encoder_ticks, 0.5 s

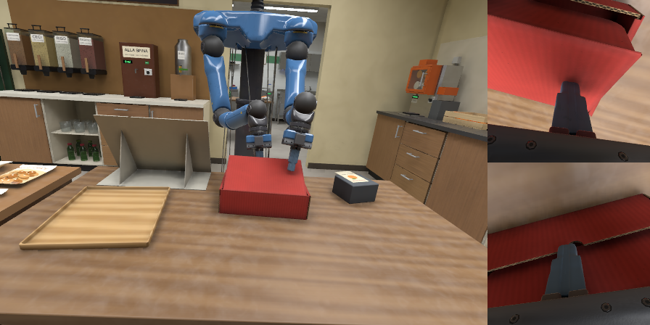R joints -28 19 92 -4 -90 32, 567 27 104, 35 11 -93, 6 99 14, 0. L joints -6 32 80 7 -96 6, 663 124 143, 25 -15 -96, 6 99 -14, 0. Torso joints 677. Base. Camera 1473 -68 424, -95 3 -32, 1 100 6
1728,2269,3092,2004,1022,2414,0,1975,2407,2963,2125,953,2112,0,677,0,0,2048

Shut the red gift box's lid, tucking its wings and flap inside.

1721,2235,3206,2001,943,2415,0,1977,2397,2955,2126,968,2109,0,677,0,0,2048
